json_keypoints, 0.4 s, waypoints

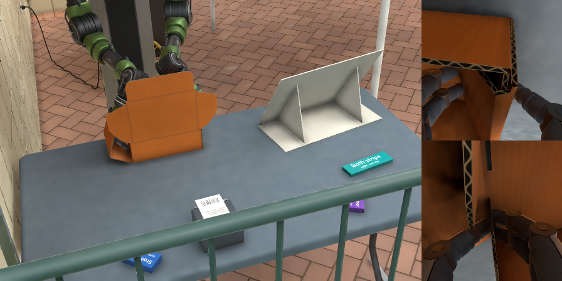R 596 -113 775, 26 5 -96, -1 100 5, 0, tips 0 -7 145, 12 6 146, -12 7 146. L 553 125 776, 36 -11 -93, 6 99 -10, 49, tips 0 23 146, 12 -47 146, -12 -39 147. Base. Camera 2211 -247 1876, -80 21 -57, 29 96 -5
{"right": {"points": [563.8, -119.1, 890.9, 595.6, -122.8, 774.8, 595.4, -102.9, 775.8], "thumb": [0.0, -7.0, 145.0], "index": [11.5, 6.2, 146.4], "middle": [-11.5, 6.6, 145.5]}, "left": {"points": [509.7, 138.4, 887.6, 554.7, 159.2, 772.9, 550.7, 90.7, 779.7], "thumb": [0.0, 22.9, 145.6], "index": [11.5, -46.8, 146.3], "middle": [-11.5, -39.4, 147.1]}, "base": [0.0, 0.0, 0.000]}

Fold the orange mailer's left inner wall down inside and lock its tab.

{"right": {"points": [562.4, -119.2, 884.0, 593.4, -123.0, 767.7, 593.2, -103.0, 768.7], "thumb": [0.0, 20.2, 129.7], "index": [11.5, -21.6, 129.5], "middle": [-11.5, -15.0, 133.0]}, "left": {"points": [503.3, 142.4, 870.6, 554.1, 157.2, 759.2, 550.5, 100.7, 764.6], "thumb": [0.0, 15.1, 143.2], "index": [11.5, -39.8, 146.3], "middle": [-11.5, -32.7, 146.0]}, "base": [0.0, -0.1, 0.000]}
